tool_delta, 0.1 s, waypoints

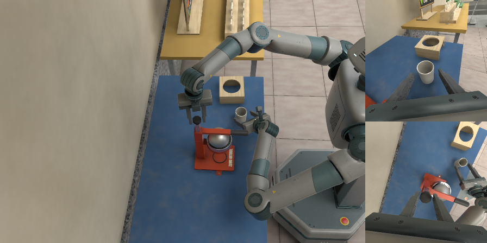R -64 1247 843, 0 100 0, 99 0 11, 45. L 157 1508 1022, -32 62 72, 91 -1 41, 82. Base. Camera 1581, -8 83 56, 100 10 0

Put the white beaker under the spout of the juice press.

R500500500500500386500 L499500544500499500500 B500500500
